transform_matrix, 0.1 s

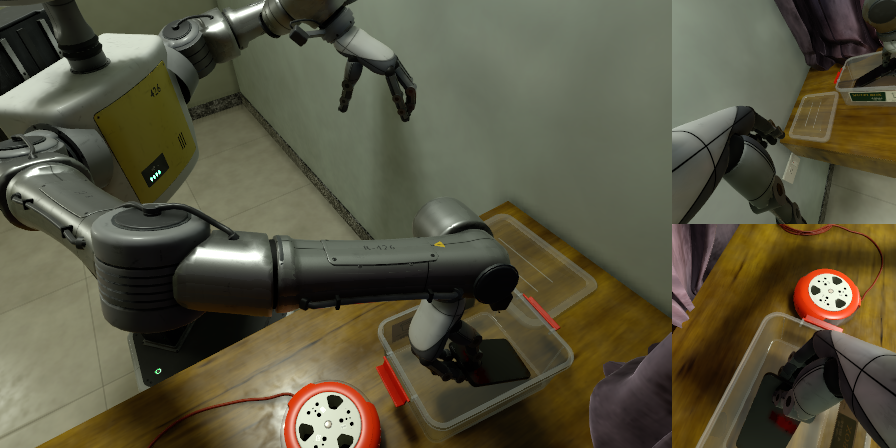R 770 -266 88, 60 9 -80, -66 -52 -55, 3, tips 18 44 132, 24 64 136, 6 61 136, -12 59 132. L 552 106 279, 0 0 -100, -100 0 0, 104, tips 9 10 133, 25 -112 135, 6 -113 135, -11 -113 131. Camera 696 -578 684, -24 66 -71, 96 26 -8
right matrix: 0.461 -0.658 0.595 0.770 -0.852 -0.515 0.091 -0.266 0.247 -0.549 -0.798 0.088; gripper: 0.003; thumb: 0.018 0.044 0.132; index: 0.024 0.064 0.136; middle: 0.006 0.061 0.136; ring: -0.012 0.059 0.132
left matrix: 0.000 -1.000 -0.003 0.552 -1.000 0.000 -0.001 0.106 0.001 0.003 -1.000 0.279; gripper: 0.104; thumb: 0.009 0.010 0.133; index: 0.025 -0.112 0.135; middle: 0.006 -0.113 0.135; ring: -0.011 -0.113 0.131

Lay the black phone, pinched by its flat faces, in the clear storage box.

right matrix: 0.464 -0.668 0.582 0.768 -0.851 -0.518 0.083 -0.269 0.246 -0.534 -0.809 0.083; gripper: 0.000; thumb: 0.017 0.071 0.119; index: 0.021 0.041 0.127; middle: 0.006 0.048 0.129; ring: -0.012 0.053 0.130
left matrix: 0.000 -1.000 -0.002 0.551 -1.000 0.000 -0.002 0.106 0.002 0.002 -1.000 0.279
